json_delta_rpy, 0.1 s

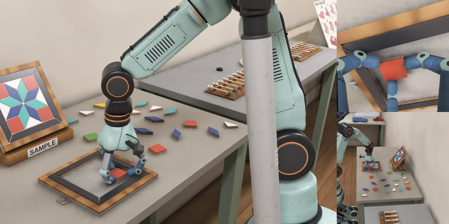R 295 218 11, 0 0 -100, 71 70 0, 41, tips 0 -31 132, 24 13 132, -24 13 132. Base. Camera -327 895 597, 53 -75 -40, -80 -59 5

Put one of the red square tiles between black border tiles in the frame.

{"arm": {"grip": 0.18, "thumb": {"thumb_x": 0.0, "thumb_y": -2.3, "thumb_z": 0.6}, "index": {"index_x": 2.1, "index_y": 1.7, "index_z": 1.4}, "middle": {"middle_x": -2.4, "middle_y": 1.7, "middle_z": 1.4}}}
